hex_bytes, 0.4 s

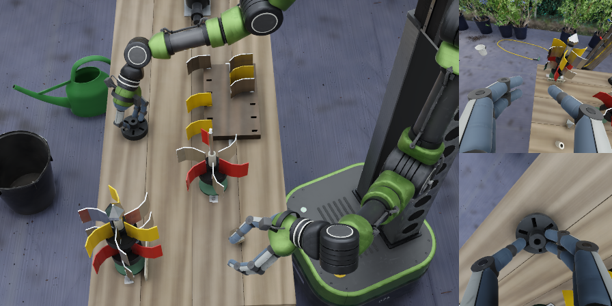R -292 1494 1149, 0 100 0, 59 0 81, 31, tips 0 -24 145, 12 23 147, -12 24 147. L 8 1219 596, -83 56 -6, -7 0 100, 40, tips 0 29 145, 12 -28 147, -12 -28 147. Base. Camera 1543, 0 82 57, 100 1 0

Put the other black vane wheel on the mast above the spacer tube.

7FD8008247F67FB7FEDD880084D8008007B38018007B8800800800800800800800AFC800800800800800800800800800800800800
